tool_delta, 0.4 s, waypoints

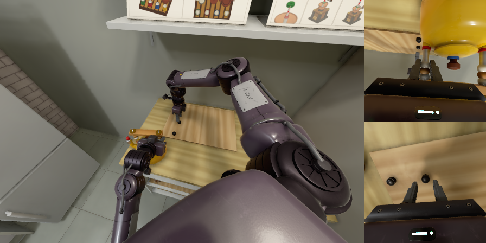R -22 584 558, 0 100 -1, 30 1 95, 36. L -111 512 342, 19 57 80, -97 0 23, 21. Base. Head -35 48. Camera 647, 0 75 67, 100 0 0

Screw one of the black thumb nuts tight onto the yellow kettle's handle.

R499502502500500498500 L500500501500500500479 B500500500 E501500
